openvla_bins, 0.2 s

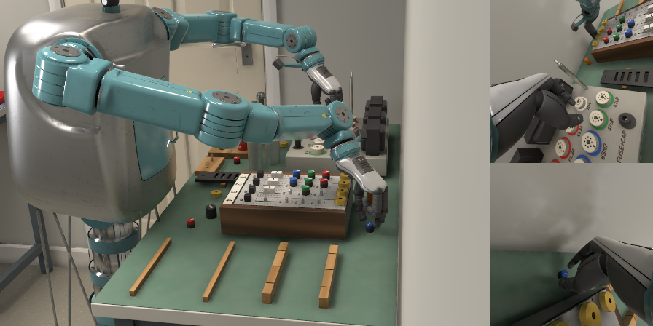R 263 118 1368, 5 93 36, 53 28 -80, 15, tips 15 26 125, 15 68 125, 6 44 74. L 216 -117 1703, 6 93 35, -67 -23 71, 12, tips 15 -28 124, 15 -66 125, 7 -44 74. Base. Camera 643, -6 -93 -36

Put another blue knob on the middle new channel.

128 131 130 128 128 128 40 128 128 128 128 128 128 128 128 128 128 128 128 128 128 128 32 128 128 128 128 128 128 128 128 128 128 128 128
